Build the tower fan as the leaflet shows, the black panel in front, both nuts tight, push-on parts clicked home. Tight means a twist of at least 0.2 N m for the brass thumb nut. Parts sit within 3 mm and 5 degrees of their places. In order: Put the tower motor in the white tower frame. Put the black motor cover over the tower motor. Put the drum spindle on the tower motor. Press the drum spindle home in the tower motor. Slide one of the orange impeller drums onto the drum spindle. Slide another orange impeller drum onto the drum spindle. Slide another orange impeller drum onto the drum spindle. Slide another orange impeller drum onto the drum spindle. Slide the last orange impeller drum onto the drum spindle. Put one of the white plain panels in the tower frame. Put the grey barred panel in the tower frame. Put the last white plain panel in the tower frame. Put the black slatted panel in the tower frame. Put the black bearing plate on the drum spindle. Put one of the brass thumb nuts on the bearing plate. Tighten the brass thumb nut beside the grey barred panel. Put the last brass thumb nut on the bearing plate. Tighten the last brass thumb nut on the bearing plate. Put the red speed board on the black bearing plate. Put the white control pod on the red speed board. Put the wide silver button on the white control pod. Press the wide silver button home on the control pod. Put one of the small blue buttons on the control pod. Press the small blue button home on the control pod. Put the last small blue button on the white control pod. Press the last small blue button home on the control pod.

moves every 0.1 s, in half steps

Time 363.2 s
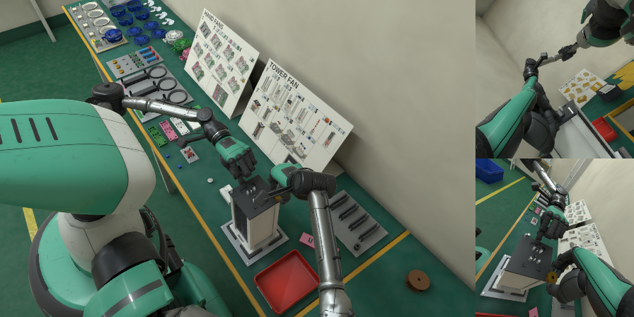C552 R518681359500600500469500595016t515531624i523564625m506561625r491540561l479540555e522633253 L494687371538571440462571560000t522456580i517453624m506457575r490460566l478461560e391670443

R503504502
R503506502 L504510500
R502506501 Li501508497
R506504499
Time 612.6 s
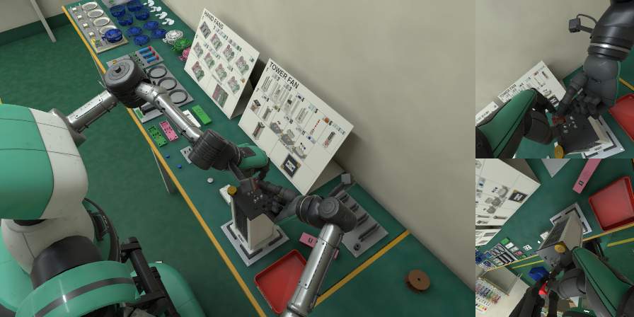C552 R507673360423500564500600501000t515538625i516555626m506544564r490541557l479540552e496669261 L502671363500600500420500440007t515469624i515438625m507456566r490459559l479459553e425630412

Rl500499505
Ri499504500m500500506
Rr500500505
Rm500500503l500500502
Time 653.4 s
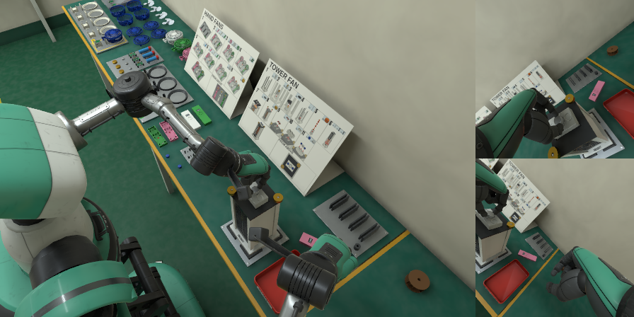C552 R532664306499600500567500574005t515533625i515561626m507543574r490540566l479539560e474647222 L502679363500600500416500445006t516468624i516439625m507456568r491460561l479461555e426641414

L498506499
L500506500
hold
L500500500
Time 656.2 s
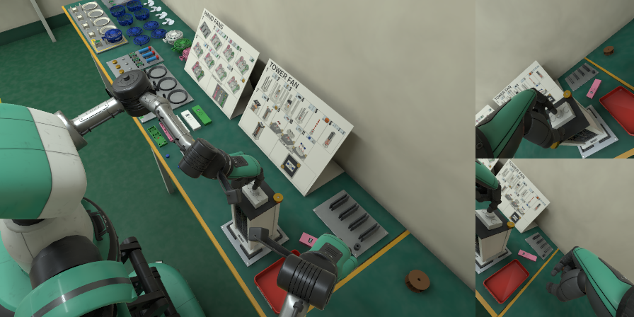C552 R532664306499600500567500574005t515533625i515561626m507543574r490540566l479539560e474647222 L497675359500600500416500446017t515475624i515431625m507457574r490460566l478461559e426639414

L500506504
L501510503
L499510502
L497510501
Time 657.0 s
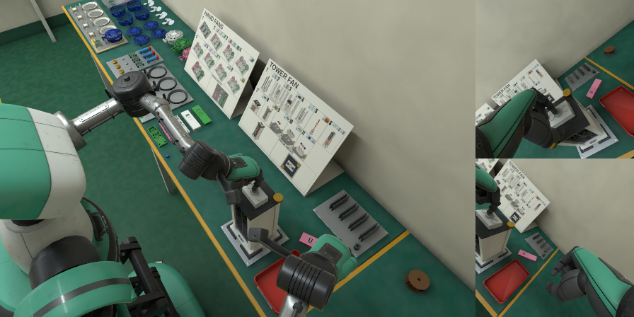C552 R532664306499600500567500574005t515533625i515561626m507543574r490540566l479539560e474647222 L497678360501600500416501445017t515475624i515431625m507457574r490460566l478461559e425641415

L497522501
L499500502499500502500i500500501
hold
hold
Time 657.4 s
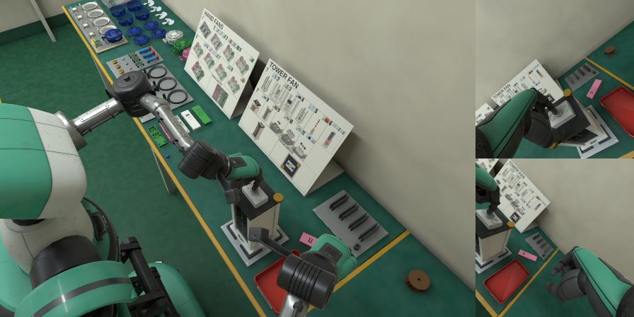C552 R532664306499600500567501574005t515533625i515561626m507543574r490540566l479539560e474647222 L497678360501600499416501445017t515475624i515431626m507457574r490460566l478461559e425641415

L500502500501500503500
L498502499
hold
L496496502t500497500i500503500
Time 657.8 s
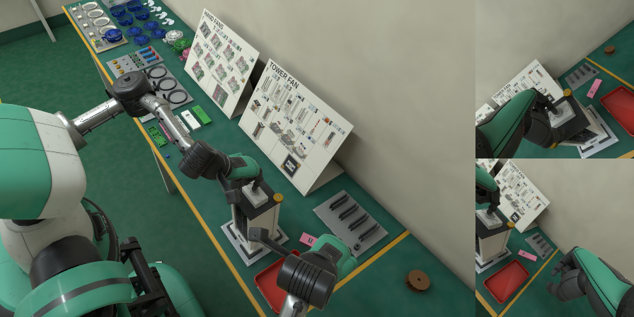C552 R532664306499600500567500574005t515533625i515561626m507543574r490540566l479539560e474647222 L497677360501600500416501445017t515475624i515431626m507457574r490460566l478461559e425641415

L490470508501502503500t500495499i500507499
L484438518499506502500t501487497i502514496m500500497r500500498l500500498e480460516
L468428539499510502500t500500501i500500499m500500501r500500501l501500500e457448537
L451436557500516500500t499504501i499495501r500500501e438462555
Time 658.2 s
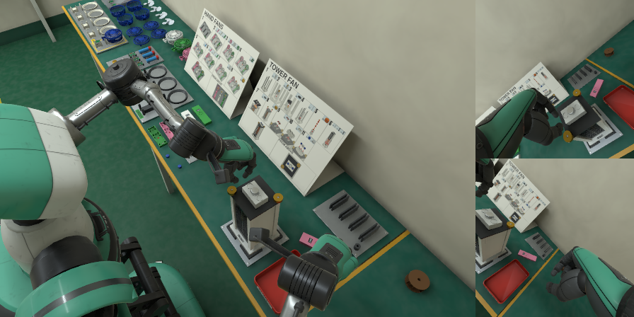C552 R532664306499600500567500574005t515533625i515561626m507543574r490540566l479539560e474647222 L492666366500600500413500450007t515469624i516438624m507457573r490460566l479461559e421635419

L441448569500520500500t499506501l500500501
L438464574499520502500t500502500
L438492577501520503500
L441522574502520501500
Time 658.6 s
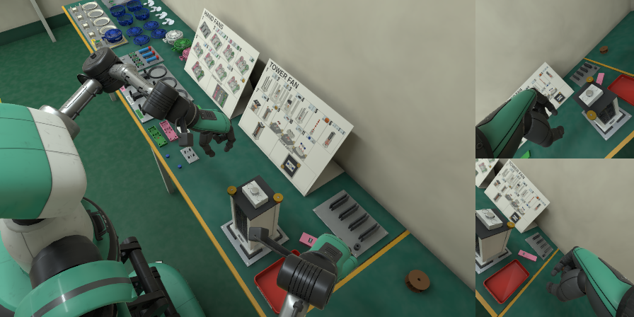C552 R532664306499600500567500574005t515533625i515561626m507543574r490540566l479539560e474647222 L478661382500600500407500464013t515473624i515434625m507456575r490460566l478461560e404635433

L445550567502520501500
L450564563500520500500
L452572560499518502500
L452572560501518503500
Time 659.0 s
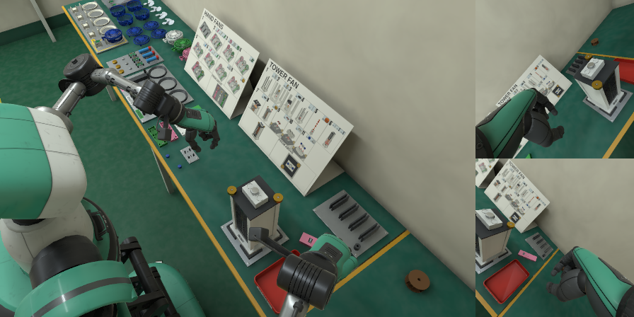C552 R532664306499600500567500574005t515533625i515561626m507543574r490540566l479539560e474647222 L467675395499600500403499478013t515473624i515434625m507456575r490460566l478461560e383646443

L453572558502518501500
L453572558500518500500
L453572558500518500500
L452572560500518500500
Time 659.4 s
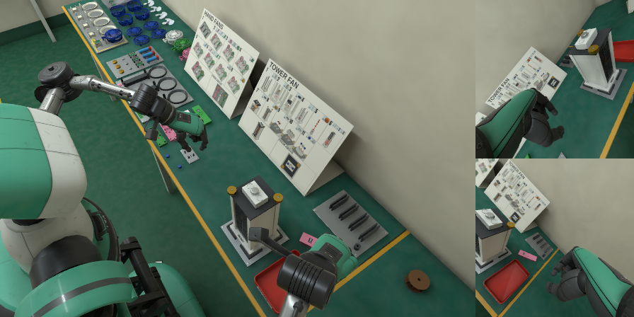C552 R532664306499600500567500574005t515533625i515561626m507543574r490540566l479539560e474647222 L457691407499600501400499491013t515473624i515434625m507456575r490460566l478461560e360652444

L452572560499516502500
L452574557499516502500
L453574558502518501500
L453572558502518501500
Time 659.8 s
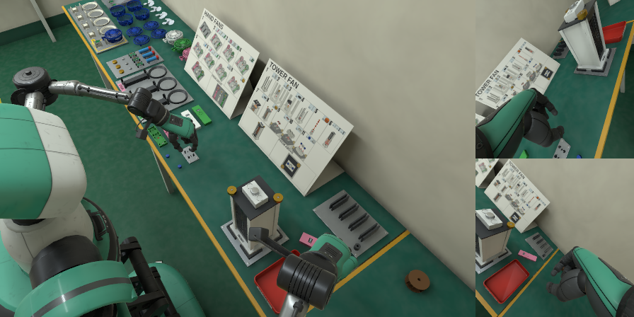C552 R532664306499600500567500574005t515533625i515561626m507543574r490540566l479539560e474647222 L446706420499600501400499504013t515473624i515434625m507456575r490460566l478461560e342653440

L452572560500518500500
L450572558500518500500
L453572555500518500500
L458570551500516500500
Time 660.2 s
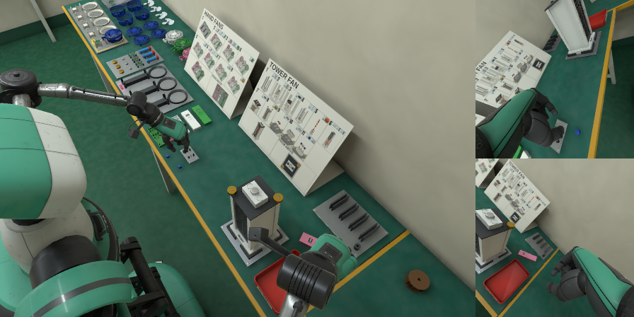C552 R532664306499600500567500574005t515533625i515561626m507543574r490540566l479539560e474647222 L436722432499600500402499517013t515473624i515434625m507456575r490460566l478461560e333652436

L472564536502510501500
L486554517502506501500
L497530505
hold
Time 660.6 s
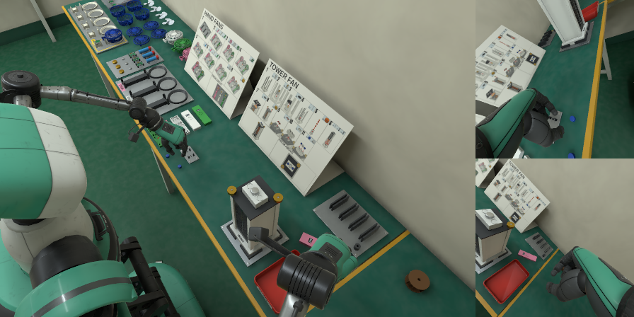C552 R532664306499600500567501574005t515533625i515561626m507543574r490540566l479539560e474647222 L433731436499600501402498521013t515473624i515434625m507456575r490460566l478461560e333653436

hold
hold
hold
L500522486498500499500
L500544474
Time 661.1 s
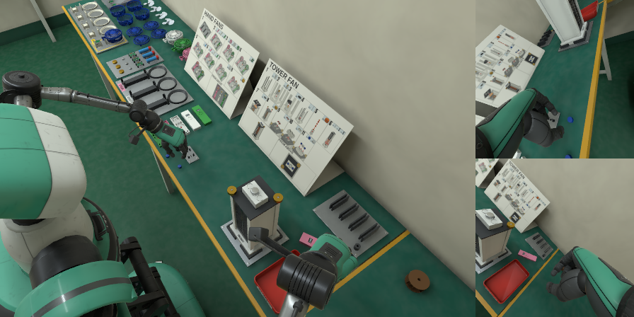C552 R532664306499600500567500574005t515533625i515561626m507543574r490540566l479539560e474647222 L433735433499600500402499521013t515473624i515434625m507456575r490460566l478461560e334653436

L499550476499500497500
L500542486
L500524493
hold
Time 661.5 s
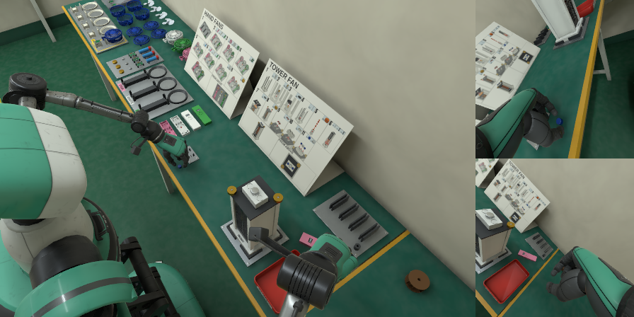C552 R532664306499600500567500574005t515533625i515561626m507543574r490540566l479539560e474647222 L433742431500600500402500521013t515473624i515434625m507456575r490460566l478461560e336656437

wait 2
L500500500
L500504500
L500510500
L500512500498498499500
